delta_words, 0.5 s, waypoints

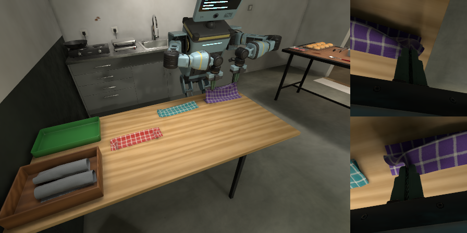R 258 571 1138, -2 100 5, 94 0 34, 3. L 447 556 1219, -3 100 6, 94 1 35, 3. Base. Camera 681, -2 59 81, 100 4 0

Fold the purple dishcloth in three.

R left 3 down 9 away 8 tipaway 0 open 3 L left 2 down 16 away 6 open 3 B500500500
